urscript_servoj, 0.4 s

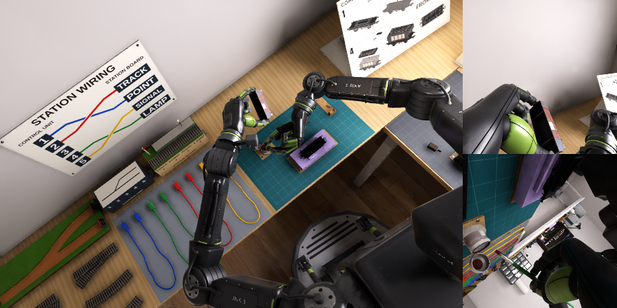R joints 59 19 -74 64 -40 73 -20, 469 83 891, 15 99 -3, -93 13 -33, 2, tips 15 38 125, 24 56 125, 6 55 125, -10 43 56, -22 42 51. L joints 45 42 -44 106 64 -36 43, 548 61 1002, 12 -77 -63, -92 15 -36, 58, tips 15 4 125, 15 -93 127, 7 -45 63, -10 -43 56, -22 -42 51. Torso joints 397. Base. Camera 151 237 1825, 36 -4 -93, -51 -84 -16
servoj([1.0234, 0.3316, -1.2837, 1.1084, -0.6989, 1.2724, -0.3458]) # right
rq_move(250) # right
set_thumb([0.015, 0.038, 0.125]) # right
set_index([0.024, 0.056, 0.125]) # right
set_middle([0.006, 0.055, 0.125]) # right
set_ring([-0.010, 0.043, 0.056]) # right
set_little([-0.022, 0.042, 0.051]) # right
servoj([0.7859, 0.7376, -0.7594, 1.8518, 1.1165, -0.6201, 0.7542]) # left
rq_move(102) # left
set_thumb([0.015, 0.004, 0.125]) # left
set_index([0.015, -0.093, 0.127]) # left
set_middle([0.007, -0.045, 0.063]) # left
set_ring([-0.010, -0.043, 0.056]) # left
set_little([-0.022, -0.042, 0.051]) # left
set_torso([0.397])
set_base([0.000, 0.000, 0.0000])

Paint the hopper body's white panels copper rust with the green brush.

servoj([1.0417, 0.2937, -1.2958, 1.0454, -0.6878, 1.2999, -0.2995]) # right
rq_move(255) # right
set_thumb([0.016, 0.048, 0.121]) # right
set_index([0.022, 0.051, 0.124]) # right
set_middle([0.005, 0.049, 0.123]) # right
set_ring([-0.010, 0.043, 0.055]) # right
servoj([0.7848, 0.7383, -0.7590, 1.8528, 1.1160, -0.6193, 0.7544]) # left
rq_move(141) # left
set_thumb([0.015, -0.006, 0.125]) # left
set_index([0.015, -0.084, 0.128]) # left
set_ring([-0.011, -0.042, 0.056]) # left
set_base([0.000, 0.000, -0.0003])
